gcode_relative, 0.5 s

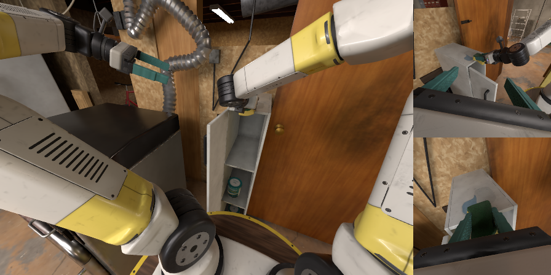R 591 99 1231, 90 -13 -41, -14 -99 0, 46. L 365 363 1380, 57 -72 -38, -82 -53 -23, 110. Camera -55 37 1426, 80 33 -51, 38 -92 0

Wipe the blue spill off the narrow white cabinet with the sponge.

T1 G91 G1 X39.1 Y0.5 Z-6.0 A0.0 B0.0 C0.0 S44.6
T2 G91 G1 X-0.1 Y0.0 Z0.0
